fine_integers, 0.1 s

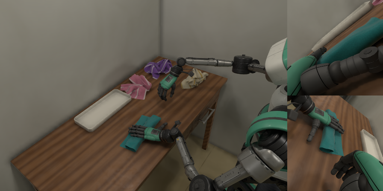R 619 -112 863, 0 -1 -100, 31 95 -1, 32, tips 15 23 124, 21 70 125, 4 71 125, -12 71 122, -27 72 109. L 615 145 738, 43 8 -90, -89 -13 -44, 96, tips 122 -2 32, 27 -145 95, 4 -153 102, -18 -145 98, -39 -125 82. Base. Camera 132 814 1708, 46 -64 -62, -83 -56 -4
61937,-11245,86324,-4973,-31003,121,3228,1520,2327,12441,2089,7042,12526,429,7067,12530,-1234,7064,12192,-2736,7243,10933,61490,14487,73846,-20914,17975,-3965,9600,12227,-179,3186,2652,-14477,9547,433,-15340,10211,-1765,-14457,9761,-3948,-12508,8247,0,0,0

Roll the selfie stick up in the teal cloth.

62037,-11207,86244,-4971,-30992,134,3244,1515,2338,12441,2068,7107,12505,413,7149,12500,-1232,7082,12197,-2754,7326,10960,60804,14484,73000,-21056,18011,-3971,9600,12232,-89,3136,2639,-14263,9798,433,-15273,10230,-1760,-14443,9777,-3952,-12215,8599,-1,0,0
